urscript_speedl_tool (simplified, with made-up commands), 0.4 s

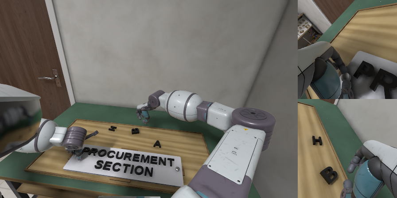R -19 569 772, -1 100 0, -58 0 81, 9, tips 24 37 134, 26 79 136, 9 54 93. L -388 670 545, 0 100 0, 80 0 -60, 6, tips 23 -39 133, 26 -76 135, 9 -56 78. Base. Camera 689, 2 46 89, 100 -5 0

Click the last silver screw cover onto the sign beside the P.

right: speedl(in_tool([0.000, 0.000, 0.000, 0.00, 0.00, 0.00]), a=5)
right: rq_move(236)
right: set_thumb([0.000, 0.000, 0.000])
right: set_index([0.000, 0.000, 0.000])
right: set_middle([0.000, 0.000, 0.000])
left: speedl(in_tool([0.000, -0.003, 0.000, 0.00, 0.00, 0.00]), a=5)
left: rq_move(255)
left: set_thumb([0.000, 0.000, 0.000])
left: set_index([0.000, 0.000, 0.000])
left: set_middle([0.000, 0.000, 0.000])
set_base([0.000, 0.000, 0.000])
